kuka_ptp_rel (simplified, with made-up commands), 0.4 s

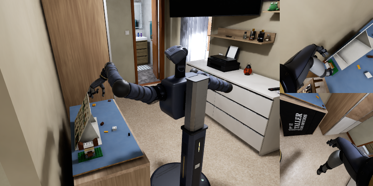R joints -21 66 29 133 77 -73 0, 388 -333 933, 0 0 -100, 86 50 0, 96, tips 15 -12 123, 21 106 124, 4 106 125, -13 107 122, -28 104 102. L joints 43 127 -23 125 89 -91 84, 301 520 1145, -1 1 -100, -34 -94 -1, 57, tips 16 -11 124, 24 -83 125, 6 -82 125, -10 -40 66, -21 -39 59. Torso joints 650. Base. Camera -903 869 1681, 80 -45 -40, -51 -86 -5

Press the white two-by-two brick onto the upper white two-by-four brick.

R: PTP_REL {A1 -0.07, A2 -0.09, A3 0.11, A4 0.02, A5 0.01, A6 -0.05, A7 -0.06}
L: PTP_REL {A1 6.44, A2 -7.14, A3 -9.51, A4 9.82, A5 -5.01, A6 15.53, A7 -15.99}
L: GRIP(56.7)
L: SET_thumb({thumb_x -0.7, thumb_y -0.6, thumb_z 0.9})
